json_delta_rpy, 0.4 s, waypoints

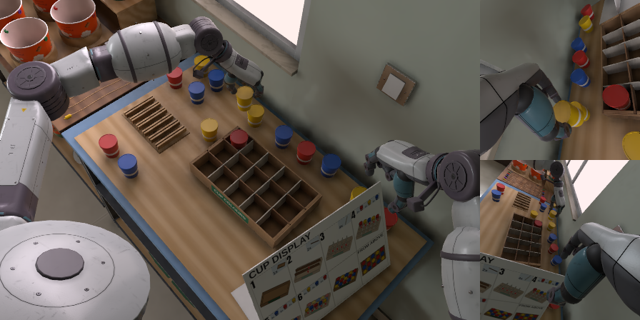R 654 -359 390, 0 0 -100, 64 77 0, 48, tips 22 11 153, 22 104 155, 8 55 93. L 923 109 175, 20 7 -98, -29 96 1, 32, tips 22 -21 153, 22 -92 155, 9 -55 81. Camera 112 -285 1169, 49 24 -84, 48 -88 2

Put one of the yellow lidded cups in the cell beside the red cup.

{"right": {"position": {"x": -0.2, "y": 0.1, "z": -0.5}, "rotation": {"roll": -0.1, "pitch": 0.0, "yaw": 0.0}, "thumb": {"thumb_x": 0.0, "thumb_y": 0.3, "thumb_z": 0.0}, "index": {"index_x": 0.0, "index_y": 0.2, "index_z": 0.0}, "middle": {"middle_x": 0.0, "middle_y": 0.0, "middle_z": -0.1}}, "left": {"position": {"x": -119.8, "y": -101.9, "z": -21.0}, "rotation": {"roll": -0.5, "pitch": 0.2, "yaw": 11.7}, "grip": 0.14, "thumb": {"thumb_x": 0.7, "thumb_y": -5.4, "thumb_z": -1.0}, "index": {"index_x": 1.0, "index_y": 4.4, "index_z": -1.2}, "middle": {"middle_x": 0.0, "middle_y": 0.0, "middle_z": -0.1}}}
